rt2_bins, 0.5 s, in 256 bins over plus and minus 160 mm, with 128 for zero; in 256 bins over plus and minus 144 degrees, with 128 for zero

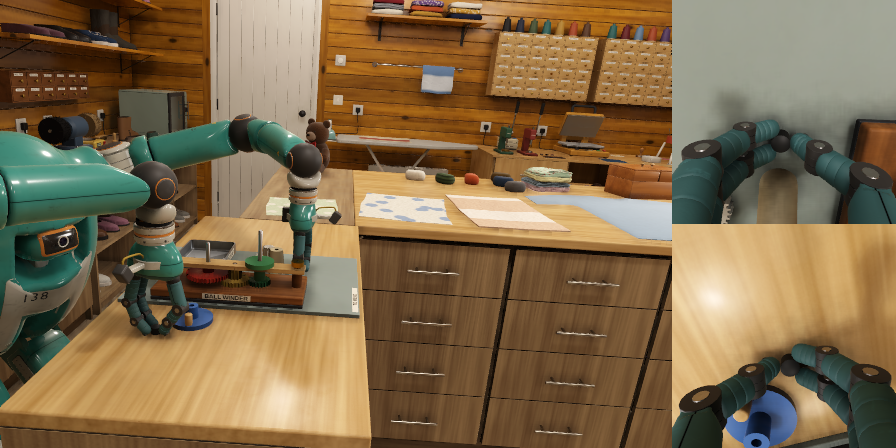R 488 -95 897, -1 0 -100, -100 -9 1, 11, tips 0 -12 145, 12 15 146, -12 17 147. L 588 238 905, 0 0 -100, 34 -94 0, 10, tips 0 14 145, 12 -12 146, -12 -14 146. Base. Camera 998 -664 1298, -33 90 -28, 93 36 6

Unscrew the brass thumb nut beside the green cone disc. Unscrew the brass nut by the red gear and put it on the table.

0 126 132 159 128 128 128 193 128 121 128 128 133 128 128 131 128 131 119 168 128 128 124 193 128 134 129 128 121 128 128 124 128 128 128 128
